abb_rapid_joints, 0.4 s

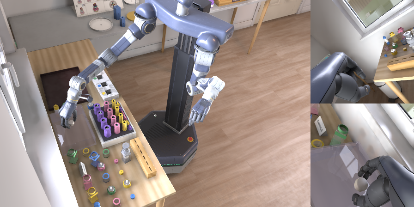R joints 20 55 -44 49 33 -57 3, 701 -200 98, 0 1 -100, 99 15 0, 40, tips 15 19 124, 24 74 125, 7 74 125, -10 40 66, -22 39 60. L joints 26 -8 34 140 49 -84 -34, 345 348 238, 43 5 -90, -90 -9 -44, 7, tips 15 -31 125, 15 -63 126, 6 -43 74, -10 -40 66, -21 -39 60. Torso joints 589. Base. Camera 1263 762 1442, -55 -39 -74, -64 77 7
T_ROB_R: MoveAbsJ [19.8,55.4,-43.7,48.7,33.0,-57.1,3.3], vmax, fine, tool0;
T_ROB_R: g_MoveTo 39.8;
T_ROB_R: Set_thumb [15.2,19.3,124.2];
T_ROB_R: Set_index [24.0,73.9,125.5];
T_ROB_R: Set_middle [6.7,74.2,125.1];
T_ROB_R: Set_ring [-9.9,40.3,65.9];
T_ROB_R: Set_little [-21.6,39.0,59.9];
T_ROB_L: MoveAbsJ [26.2,-7.5,34.2,139.8,49.4,-84.3,-34.5], vmax, fine, tool0;
T_ROB_L: g_MoveTo 6.8;
T_ROB_L: Set_thumb [14.6,-31.2,124.8];
T_ROB_L: Set_index [15.4,-62.8,125.8];
T_ROB_L: Set_middle [6.4,-43.0,74.0];
T_ROB_L: Set_ring [-10.2,-40.5,66.2];
T_ROB_L: Set_little [-21.3,-39.4,59.7];
Set_torso [589.2];
Set_base [0.0,0.0,0.0];

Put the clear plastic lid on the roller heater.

T_ROB_R: MoveAbsJ [19.7,55.5,-43.7,48.4,33.1,-57.1,3.3], vmax, fine, tool0;
T_ROB_R: g_MoveTo 7.5;
T_ROB_R: Set_thumb [15.2,29.0,124.4];
T_ROB_R: Set_index [24.1,62.3,125.7];
T_ROB_R: Set_middle [6.8,59.4,125.3];
T_ROB_R: Set_ring [-9.9,40.3,66.1];
T_ROB_R: Set_little [-21.3,39.0,59.9];
T_ROB_L: MoveAbsJ [26.1,-7.4,34.1,139.8,49.2,-84.4,-34.4], vmax, fine, tool0;
T_ROB_L: g_MoveTo 6.7;
T_ROB_L: Set_thumb [14.8,-31.2,124.8];
T_ROB_L: Set_index [15.2,-62.2,125.3];
T_ROB_L: Set_middle [6.3,-43.1,73.9];
T_ROB_L: Set_ring [-10.3,-40.2,65.4];
T_ROB_L: Set_little [-20.8,-39.1,59.3];
